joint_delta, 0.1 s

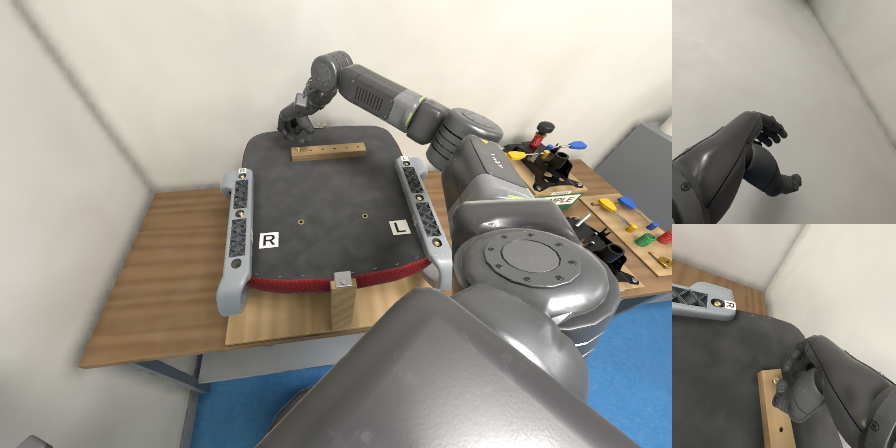R joints 70 58 -59 72 81 -63 -10, 584 -408 294, 0 -1 -100, 94 33 0, 6, tips 18 32 106, 18 62 108, 6 44 74, -10 40 66, -21 39 59. L joints -15 27 -1 131 -61 -23 96, 447 277 352, 95 -8 -29, -30 -23 -93, 60, tips 15 -9 124, 21 -84 125, 4 -84 125, -13 -85 121, -28 -87 109. Torso joints 361. Base. Head -43 50. Camera 49 -54 709, 47 -44 -77, -68 -73 0

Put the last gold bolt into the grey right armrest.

R488501502501502514498499t500499500i500500500m500500500r500500500l500500500 L500500500500500500500499t501499500i500500500m500499499 B500500500
